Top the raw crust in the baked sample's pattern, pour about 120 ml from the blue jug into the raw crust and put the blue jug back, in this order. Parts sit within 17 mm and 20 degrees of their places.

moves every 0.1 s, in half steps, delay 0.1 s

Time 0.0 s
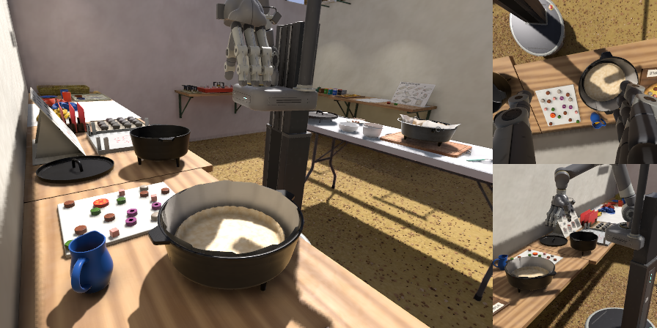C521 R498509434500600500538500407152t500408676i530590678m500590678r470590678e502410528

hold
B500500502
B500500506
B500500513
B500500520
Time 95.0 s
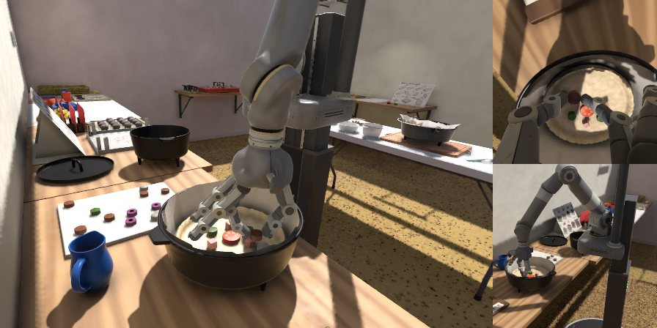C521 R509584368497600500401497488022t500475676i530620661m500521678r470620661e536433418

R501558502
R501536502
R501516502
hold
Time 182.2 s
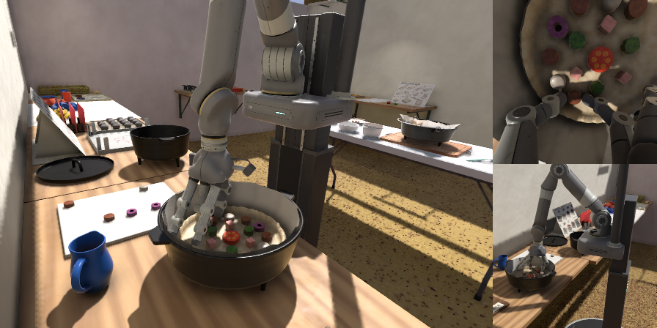C521 R484592401499600497459497409028t500472676i530620661m500524678r470620661e500429429

R505436497i500504497m500501500r500503497
R500420500r500502498e546448550
R484416513500498500500e537450562
R463428528500494500500r500501499e514460566
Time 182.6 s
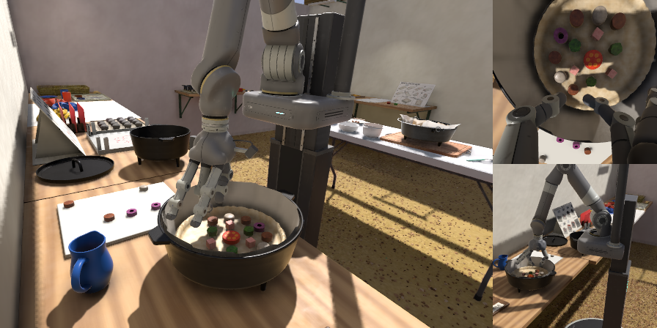C521 R484579401499600497459497409029t500472676i530625657m500525678r470623658e508420437

R437454542502492499500e486476553
R422484553502492499500
R418510555502492499500
R420528554503490501500
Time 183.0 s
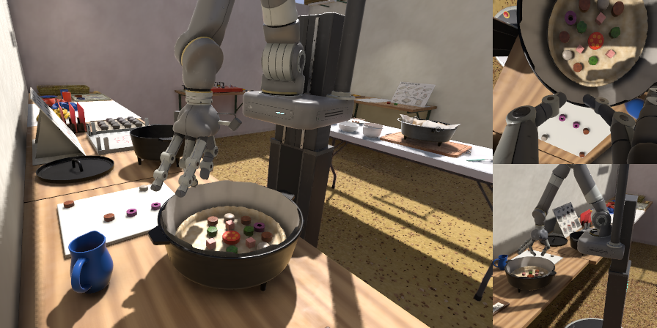C521 R472569409499600497464497407029t500472676i530625657m500525678r470624657e506414449

R424540552501490502500
R427550550501490502500
R431556548500490500500
R435558543500492500500
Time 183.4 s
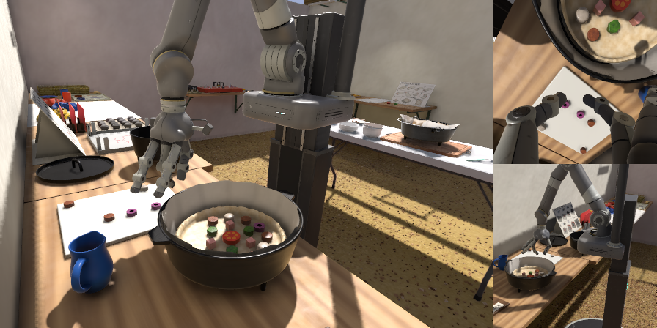C521 R455577421499600498471498404029t500472676i530625657m500525678r470624657e491420450

R442556539501492502500
R452550534501492502500
R465540527
R476528518500498500500
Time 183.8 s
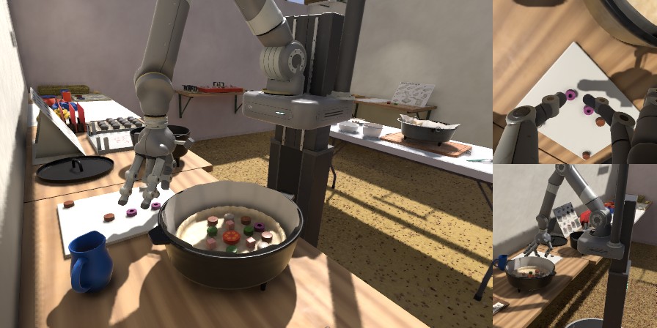C521 R443589429500600498478498403029t500472676i530625657m500525678r470624657e475429451

R487516510500498500500
R493506504
hold
hold
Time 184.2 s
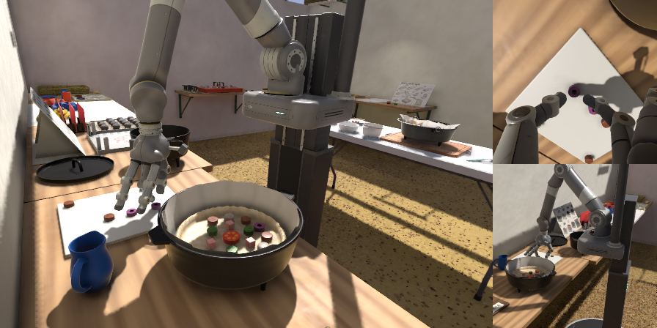C521 R439594432500600498479498402029t500472676i530624657m500525678r470624657e470433452

R498524501501498502500t500499500m500502500
R497548499500496500500
R499542498
R498522501t500499500
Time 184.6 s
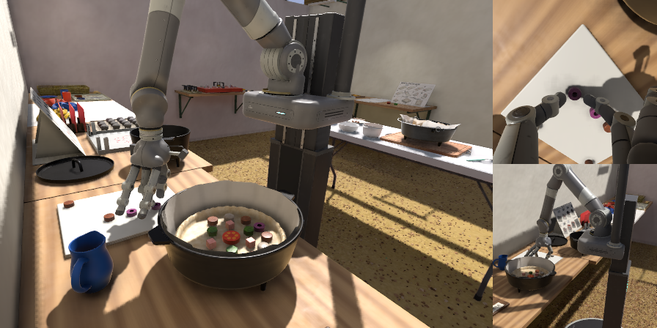C521 R439599432500600499480499402031t500472676i530624657m500526678r470624657e467437451

hold
R502502499
hold
hold
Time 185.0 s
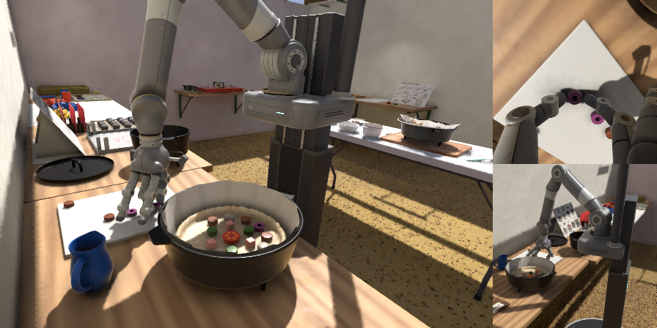C521 R438602432500600498481498402032t500472675i530624657m500527678r470624657e466439450

Rt500503501m500496500
Rt500504501m500495500
Rm500495500
Rt500505500m500495500
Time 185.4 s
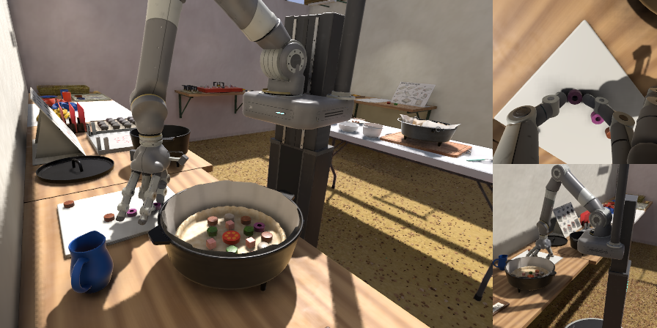C521 R439601432500600499481499402026t500473676i530624657m500523678r470624657e466439450

Rt500506500m500495500
R499504498498500501500t500503500m500499500
Rt500502499i500499501m500497499r500498502
Ri500498502r500496504
R499504498t500503499i500497503m500496499r500495504
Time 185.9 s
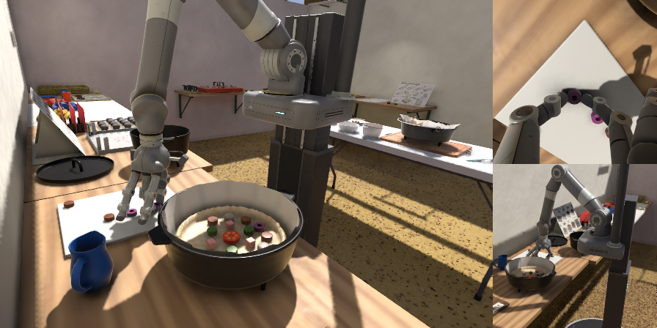C521 R439601432500600499480499402023t500475676i530624658m500521678r470624658e466439450

R499502498r500495504
R500498500
R500490500
R502476499i500499501r500498501
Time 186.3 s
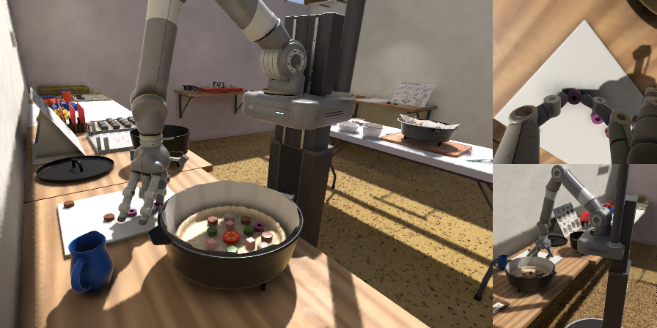C521 R439601432500600498481498402023t500475676i530622660m500521678r470619662e466438450

R506452494500498500500
R511434487500496500500
R525420475500492500500
R540416461500488500500
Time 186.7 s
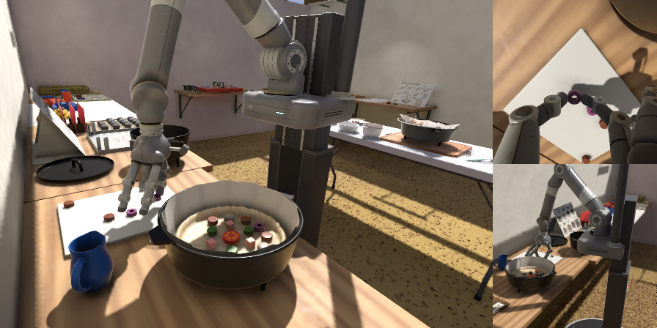C521 R440589430499600498483498402022t500475676i530621661m500521678r470616663e476428453

R551420451500486500500
R556428444500486500500
R563444437501488497500
R568460430501488497500
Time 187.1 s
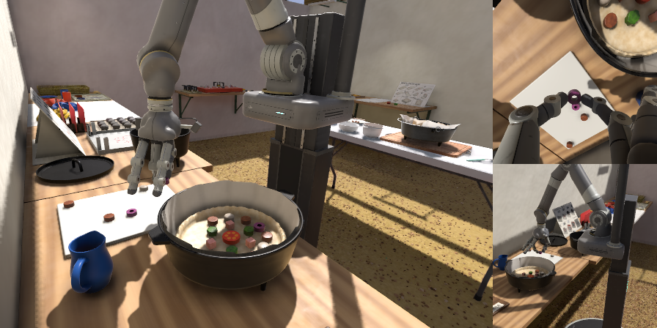C521 R452572419499600497493497400022t500475676i530621661m500521678r470617663e492418454

R571478426500488500500
R573492425500488500500
R569504431499488498500
R562512438499488498500
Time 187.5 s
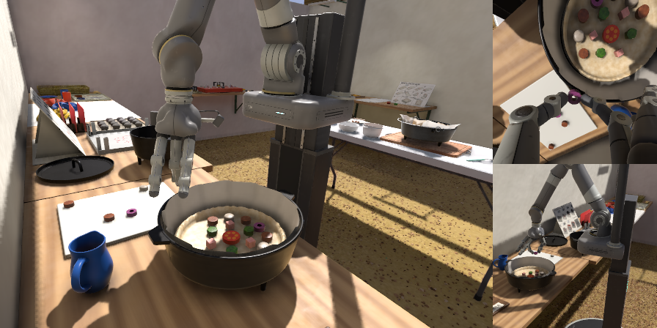C521 R466568405499600498501498400022t500475676i530621661m500521678r470617663e499416450

R545516454497492499500
R531518469497494499500
R516514484
R508508493
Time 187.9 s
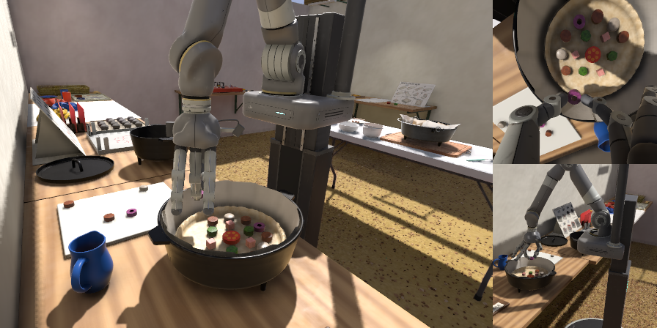C521 R477571394500600497508497400022t500475676i530621661m500521678r470617663e501419443

R503502498500500500500
R502500499
hold
hold
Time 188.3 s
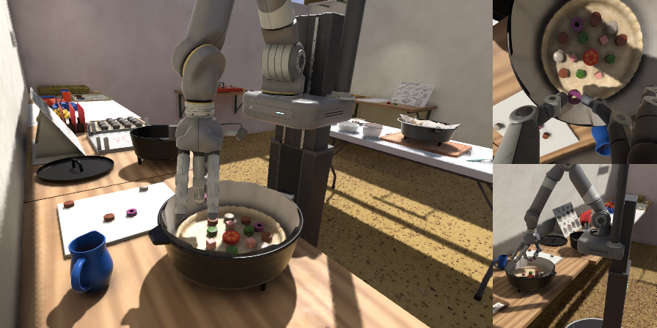C521 R478573393500600497508497400022t500475676i530621661m500521678r470617663e502419442

R498530501
R497562499
R497580499
R500576500
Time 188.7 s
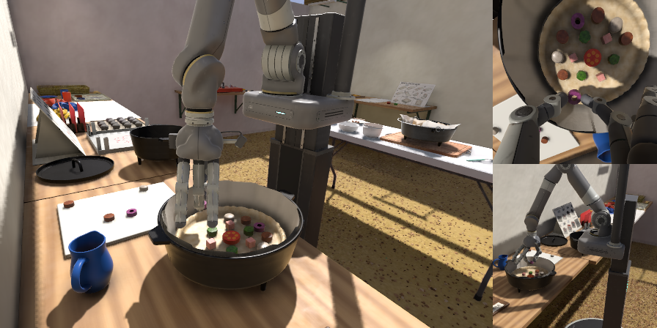C521 R477579393500600497508497400022t500475676i530621661m500521678r470617663e499423437

R501556502
R500536500
R500518500
hold
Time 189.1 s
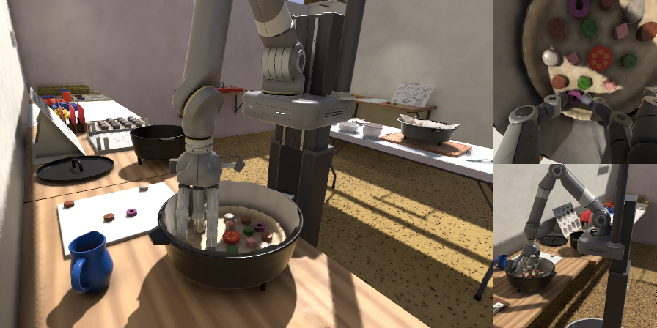C521 R477593393500600497508497400022t500475676i530621661m500521678r470617663e494432429

hold
Rt500502500m500497499
Rt500501500m500499500
Rt500499500m500501500
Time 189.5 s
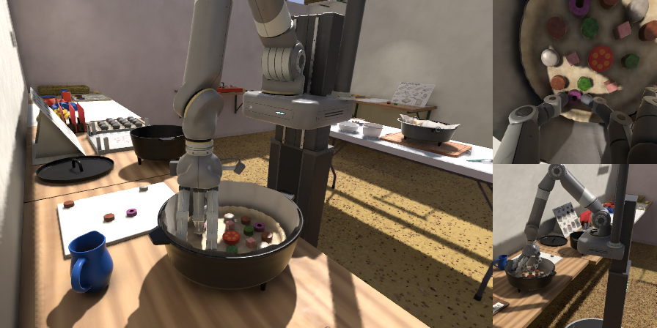C521 R477593393500600497508497400022t500476676i530621661m500521679r470617663e494432429

Rt500497500m500502500
Rt500496500m500503500
Rt500495500m500504500
hold
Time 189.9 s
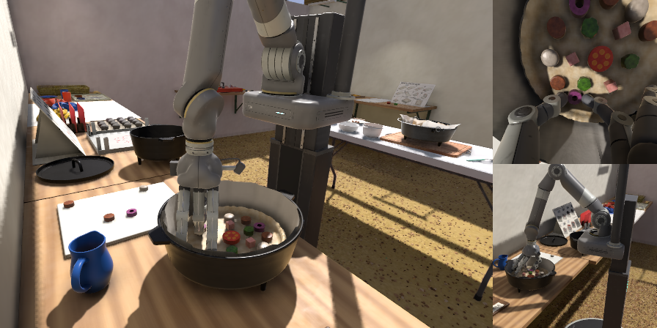C521 R477593393500600497508497400026t500474676i530621661m500523679r470617663e494432429

Rt500496500
R498498501
R501482502t500497500
R504462500t500500501i500501499r500503498
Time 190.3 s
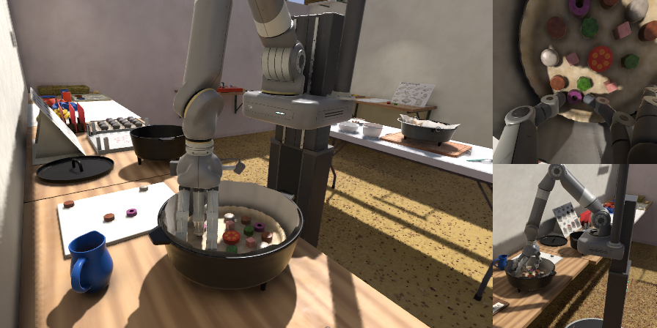C521 R477593393500600497508497400033t500470676i530621661m500526679r470617663e494432429

R506440499t500502500i500503498m500500499r500505496
R503424501500498500500i500503497r500506496e534450545
R482416508500492500500r500505496
R456424515502484499500i500503497
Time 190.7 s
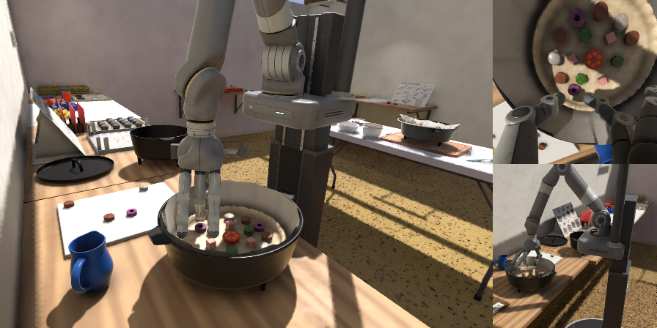C521 R478580393500600497509497400032t500471676i530622660m500526678r470621660e499424437

R429450524502482499500r500501499
R410476527502482499500
R405498530502482499500
R402510530502484499500
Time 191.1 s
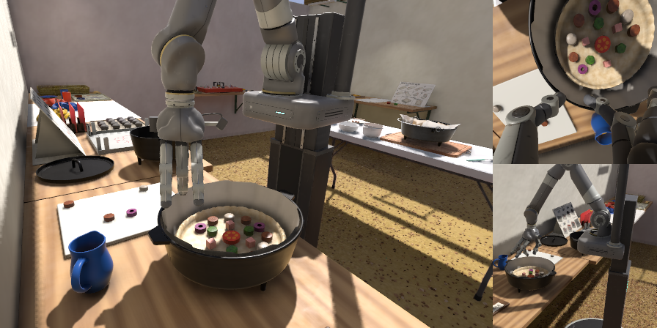C521 R464568398500600497522497402032t500471676i530624657m500526678r470624657e496419447

R405522530500484500500
R406532529500482500500
R411540529501482502500
R414546527501484502500
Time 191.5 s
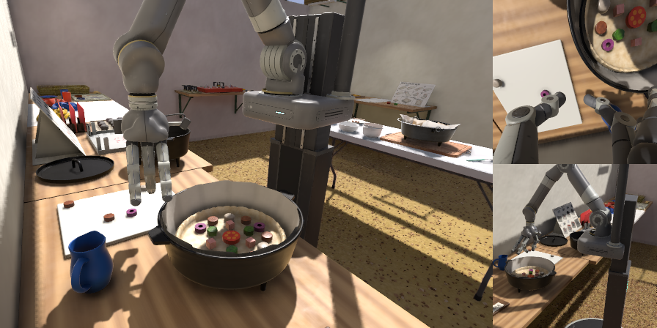C521 R441574405502600498536497407032t500471676i530625657m500526678r470624657e478427450

R416552526499482503500
R419554527499482503500
R427552525499484503500
R438546521501486502500
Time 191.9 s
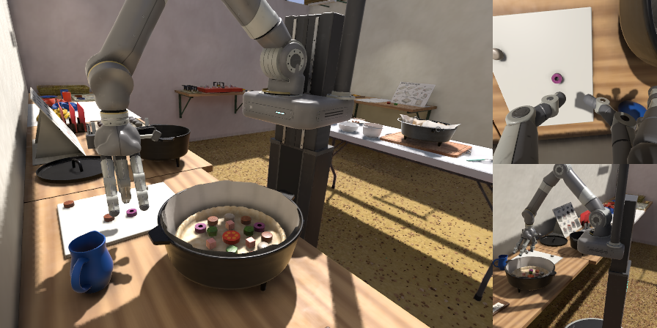C521 R424584411502600498547498412032t500471676i530625657m500526678r470624657e467436452

R451536516501490502500
R465526511498494501500
R481516506498496501500
R491508505
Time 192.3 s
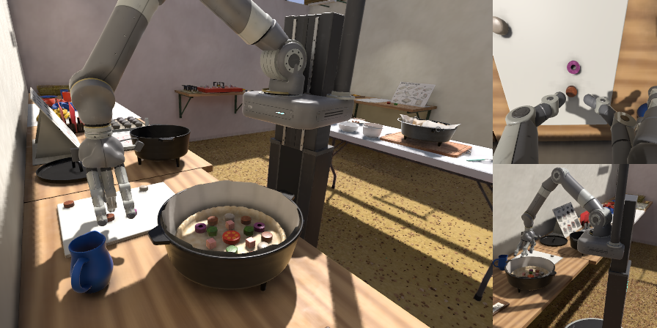C521 R413593414502600498554498416032t500471676i530625657m500526678r470624657e458446454

hold
hold
hold
R499526498501498502500
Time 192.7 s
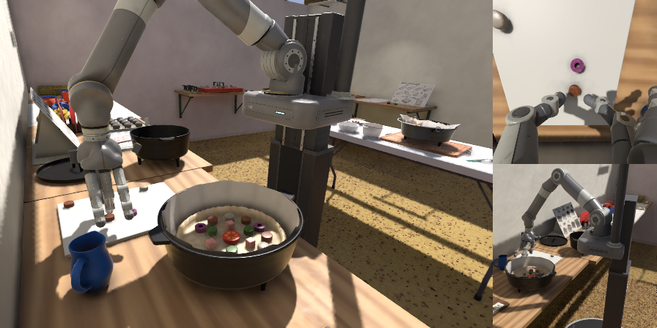C521 R412594415501600498555498416032t500471676i530625657m500526678r470624657e458446454

R499548498
R499544498
R498522501
R501506502
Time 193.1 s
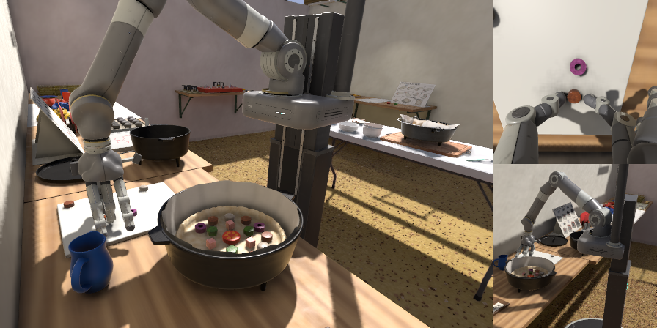C521 R412601414501600499556499417031t500472676i530625657m500526678r470624657e455451451

hold
hold
Rt500505500m500495500
hold
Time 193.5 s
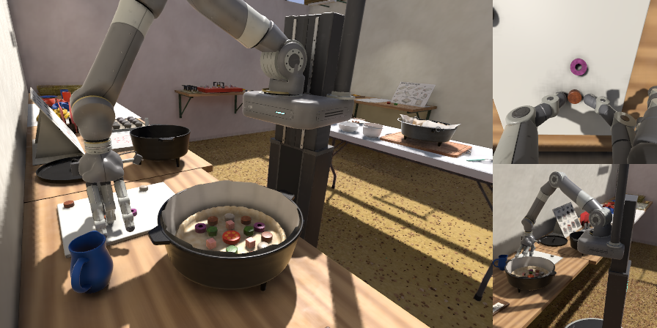C521 R412601414500600499556499417031t500472676i530625657m500526678r470624657e455451451

hold
R502504499t500505500m500495500
Rt500505500m500495500
Rt500501500i500499501m500499500r500499501
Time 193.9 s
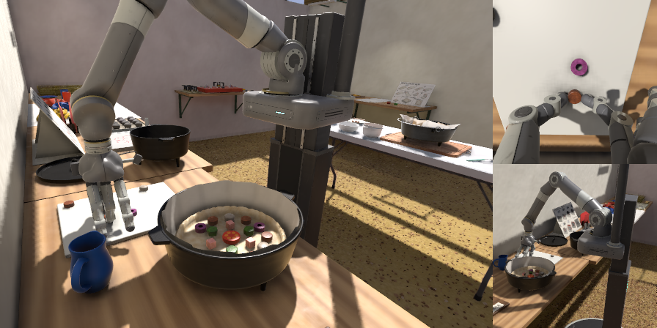C521 R412601415500600499555499417022t500476676i530625657m500521678r470624657e455451451

R502504499i500497503r500498502
R502502499r500497503
R502494499i500497503m500499499r500497503
R502484499i500497502r500498502
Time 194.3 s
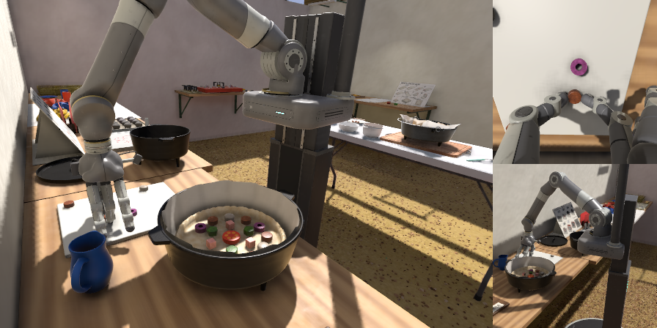C521 R412601414500600499556499417023t500476676i530622659m500522678r470622659e456451451

R504468500t500502499i500499501m500498499r500499500
R510448497
R522434490i500499500r500501499
R539428480t500501500i500500499
